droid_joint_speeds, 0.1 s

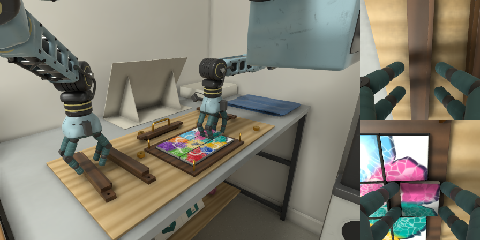R joints 47 36 -85 116 -130 91 -10, 324 -94 34, 0 -7 -100, 0 -100 7, 50, tips 19 -33 130, 19 33 131, -19 33 131, -19 -33 131. L joints 77 63 -107 102 -103 64 -52, 431 307 45, 0 0 -100, -8 -100 0, 38, tips 19 27 131, 19 -27 131, -19 -28 131, -19 27 131. Torso joints 759. Base. Camera -76 490 332, 65 -68 -34, -72 -69 -1

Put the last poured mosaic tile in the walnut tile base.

[-0.05, 0.29, 0.16, 0.19, 0.17, -0.33, -0.16, 0.51, 0.000, 0.000, 0.000, 0.000, 0.000, 0.000, 0.000, 0.000, 0.000, 0.000, 0.000, 0.000, -0.05, -0.05, -0.01, -0.06, -0.02, -0.06, 0.01, 0.77, 0.000, 0.038, 0.000, 0.000, 0.010, 0.000, 0.000, 0.000, 0.000, 0.000, 0.000, 0.000, 0.000, 0.000, 0.000, 0.00]
